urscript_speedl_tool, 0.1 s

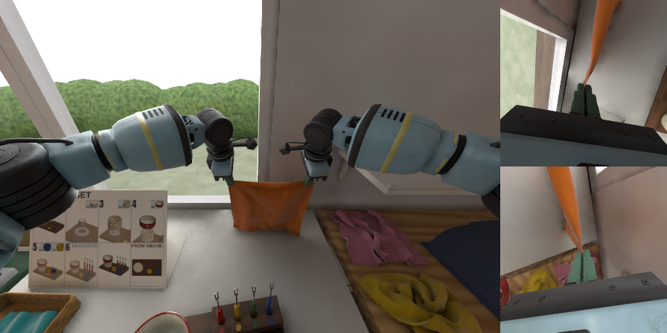R 189 303 457, 9 94 33, -1 -33 94, 2. L -65 302 454, 10 94 32, 1 32 -95, 2. Base. Head 0 29. Camera 576, 0 48 88, 100 0 0

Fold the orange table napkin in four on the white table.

speedl(in_tool([0.008, -0.105, 0.005, 0.00, 0.00, 0.00]), a=5) # right
rq_move(255) # right
speedl(in_tool([0.005, 0.104, 0.003, 0.00, 0.00, 0.00]), a=5) # left
rq_move(255) # left
set_base([0.000, 0.000, 0.00])
set_head([0.00, 0.00])
